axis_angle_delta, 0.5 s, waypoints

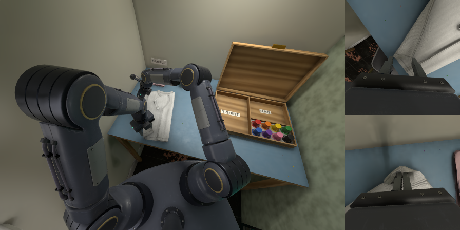R 655 40 33, 21 36 -91, 86 -50 0, 4. L 386 41 60, 0 0 -100, 46 -89 0, 52. Base. Head -15 57. Camera 41 -18 705, 52 -14 -84, -26 -97 0

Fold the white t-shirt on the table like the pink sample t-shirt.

right position: 0.0 0.0 0.0; gripper: 0.1
left position: 0.3 -1.3 -1.0; rotation: 0.00 -0.02 1.00 18.4; gripper: 5.6
base: 0.0 0.0 0.0
head: 0.2 0.0
